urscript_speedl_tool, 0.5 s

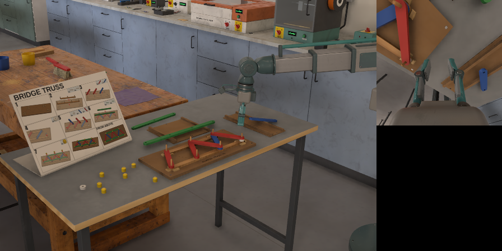R 225 720 1802, -7 100 -2, 11 3 99, 40. Base. Camera 790, 0 38 92, 100 -1 0

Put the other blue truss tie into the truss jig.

speedl(in_tool([-0.141, 0.188, -0.015, 0.12, 0.12, -0.53]), a=5)
rq_move(149)
set_base([0.000, 0.000, 0.000])
